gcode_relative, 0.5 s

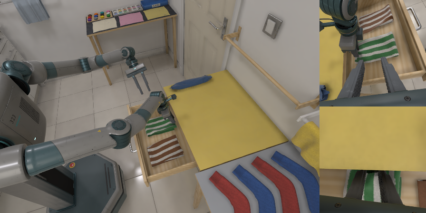R 777 68 668, 31 -3 -95, -12 -99 -1, 27. L 654 221 843, 15 -67 -73, -98 1 -21, 39. Base. Camera 582 -583 1641, 12 63 -77, 95 -29 -9

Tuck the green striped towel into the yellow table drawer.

T1 G91 G1 X0.8 Y2.6 Z-0.5 A-0.1 B0.1 C0.0 S39.8
